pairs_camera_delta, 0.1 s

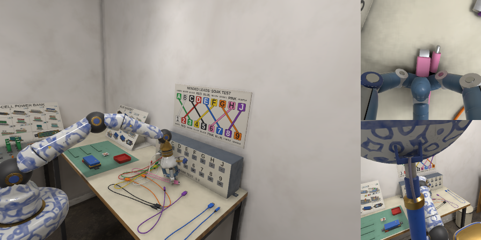R -45 329 1000, 14 98 16, -71 21 -68, 10, tips 0 -8 132, 6 7 131, 19 -11 103. Base. Camera 561, 6 -97 -24

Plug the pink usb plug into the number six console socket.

position x=+0 y=-21 z=-9 rotation rx=+0.2 ry=-1.8 rz=-1.0 grip=-10 thumb thumb_x=+0 thumb_y=+3 thumb_z=-2 index index_x=-1 index_y=-4 index_z=+0 middle middle_x=+0 middle_y=+0 middle_z=-2 | base forward=+0 left=+0 turn_left=+0.0
